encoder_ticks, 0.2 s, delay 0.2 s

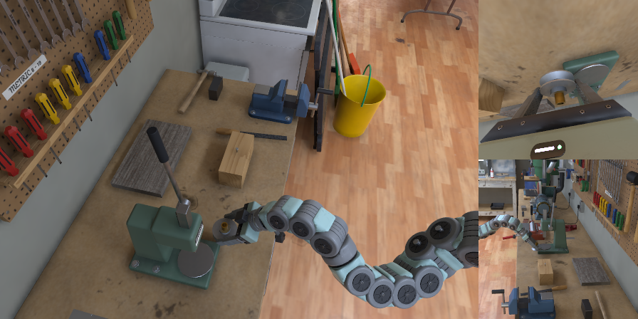R joints 13 11 -29 27 -49 -31 -25, 781 17 90, 66 -1 -75, 1 100 0, 78. Torso joints 601. Base. Camera 632 459 1057, 14 -59 -79, -97 -24 1
2198,2168,1717,2355,1490,1698,1767,78,601,0,0,2048

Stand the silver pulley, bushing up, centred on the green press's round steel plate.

2205,2167,1713,2348,1497,1705,1780,68,601,0,0,2048
